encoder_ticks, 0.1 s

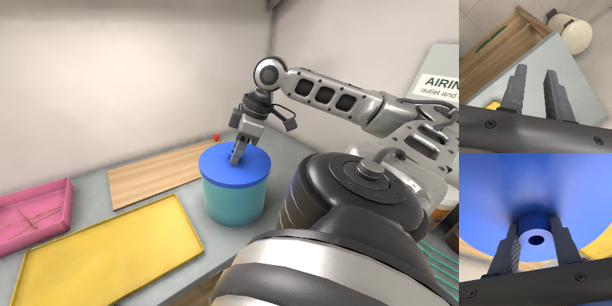R joints 97 119 -79 128 102 -87 -15, 260 -438 1039, 30 13 -95, -41 91 0, 35. L joints 103 64 -80 118 92 -100 -25, 410 273 1087, 24 5 -97, 95 19 24, 22. Torso joints 416. Base. Head -62 33. Camera 82 -78 1309, 40 -74 -55, -88 -47 0
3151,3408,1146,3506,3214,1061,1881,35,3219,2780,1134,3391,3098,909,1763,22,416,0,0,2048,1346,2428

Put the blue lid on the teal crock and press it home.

3151,3407,1146,3506,3214,1061,1881,25,3218,2780,1134,3391,3098,909,1763,22,416,0,0,2048,1346,2428
